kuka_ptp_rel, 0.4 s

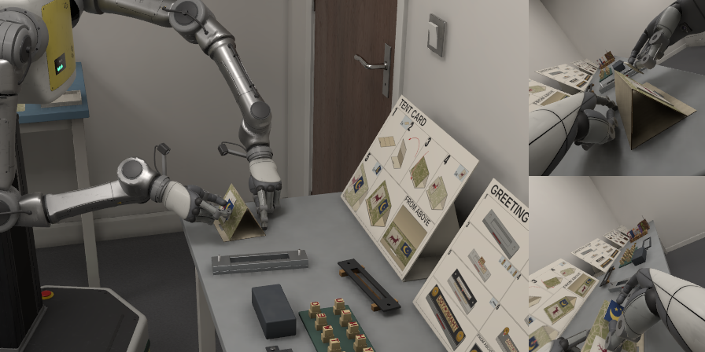R joints -9 13 -14 112 -40 -42 131, 585 -314 70, 87 33 -36, 35 -94 -1, 19, tips 16 27 122, 18 75 124, 7 49 67, -11 47 60. L joints 93 -1 -127 47 -151 -15 -85, 654 -213 -9, 2 -22 -97, -38 90 -21, 0, tips 27 -85 103, 32 -120 130, 5 -44 70, -11 -41 63. Torso joints 721. Base. Camera 832 -2086 969, -8 91 -42, 100 9 -1

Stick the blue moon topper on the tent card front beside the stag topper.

R: PTP_REL {A1 0.09, A2 0.12, A3 -0.09, A4 -0.21, A5 -0.10, A6 0.02, A7 0.30}
R: GRIP(3.5)
L: PTP_REL {A1 0.03, A2 -0.02, A3 -0.01, A4 0.08, A5 -0.01, A6 0.07, A7 0.05}
L: SET_index({index_x -0.3, index_y 0.2, index_z 1.5})
